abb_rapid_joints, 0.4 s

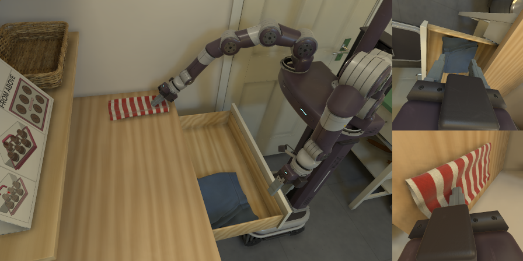R joints 20 78 22 46 -47 -20 -57, 690 -354 859, 76 -1 -65, 65 -1 76, 0. L joints 28 26 36 126 -16 -25 83, 329 301 942, 31 3 -95, 95 9 31, 59. Torso joints 816. Base. Camera 804 700 1755, -22 -66 -72, -97 25 7
T_ROB_R: MoveAbsJ [19.6,78.0,22.2,45.6,-46.9,-19.8,-57.4], vmax, fine, tool0;
T_ROB_R: g_MoveTo 0.0;
T_ROB_L: MoveAbsJ [28.0,25.6,35.7,126.0,-16.5,-25.0,83.3], vmax, fine, tool0;
T_ROB_L: g_MoveTo 58.8;
Set_torso [815.5];
Set_base [0.0,0.0,0.0];

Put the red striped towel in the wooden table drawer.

T_ROB_R: MoveAbsJ [19.5,78.4,22.0,45.4,-46.9,-19.7,-57.4], vmax, fine, tool0;
Set_base [0.0,0.1,0.0];
